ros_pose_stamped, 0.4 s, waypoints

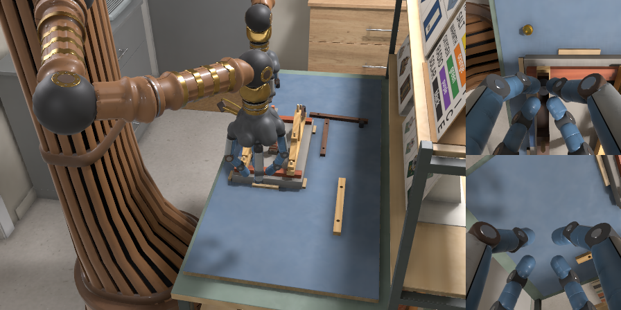R 546 -338 221, 0 0 -100, 96 27 0, 37, tips 0 -28 179, 28 0 179, 0 29 179, -29 0 179. L 463 142 127, 0 0 -100, 70 71 0, 18, tips 0 19 179, 20 0 179, 0 -19 179, -20 0 179. Base. Camera 759 -1334 1052, -21 76 -61, 97 22 -5
right_pose: {position: {x: 0.5461, y: -0.3383, z: 0.2213}, orientation: {x: -0.606, y: -0.795, z: -0.001, w: 0.002}}
right_gripper: {position: 0.0373}
right_thumb: {thumb_x: 0.0000, thumb_y: -0.0283, thumb_z: 0.1792}
right_index: {index_x: 0.0282, index_y: 0.0001, index_z: 0.1788}
right_middle: {middle_x: -0.0003, middle_y: 0.0286, middle_z: 0.1793}
right_ring: {ring_x: -0.0286, ring_y: -0.0005, ring_z: 0.1792}
left_pose: {position: {x: 0.4631, y: 0.1418, z: 0.1274}, orientation: {x: 0.380, y: 0.925, z: 0.002, w: 0.001}}
left_gripper: {position: 0.0184}
left_thumb: {thumb_x: 0.0000, thumb_y: 0.0188, thumb_z: 0.1792}
left_index: {index_x: 0.0196, index_y: 0.0004, index_z: 0.1795}
left_middle: {middle_x: 0.0000, middle_y: -0.0192, middle_z: 0.1790}
left_ring: {ring_x: -0.0195, ring_y: 0.0003, ring_z: 0.1793}
base: {forward: 0.0000, left: 0.0000, turn_left: 0.000}

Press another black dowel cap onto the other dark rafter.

right_pose: {position: {x: 0.5461, y: -0.3383, z: 0.2212}, orientation: {x: -0.606, y: -0.795, z: -0.001, w: 0.002}}
right_gripper: {position: 0.0371}
right_index: {index_x: 0.0281, index_y: 0.0008, index_z: 0.1788}
right_middle: {middle_x: -0.0003, middle_y: 0.0285, middle_z: 0.1793}
right_ring: {ring_x: -0.0287, ring_y: -0.0005, ring_z: 0.1792}
left_pose: {position: {x: 0.4636, y: 0.1418, z: 0.1299}, orientation: {x: 0.380, y: 0.925, z: 0.002, w: 0.001}}
left_gripper: {position: 0.0180}
left_index: {index_x: 0.0198, index_y: 0.0004, index_z: 0.1795}
left_middle: {middle_x: 0.0000, middle_y: -0.0193, middle_z: 0.1790}
left_ring: {ring_x: -0.0197, ring_y: 0.0003, ring_z: 0.1793}
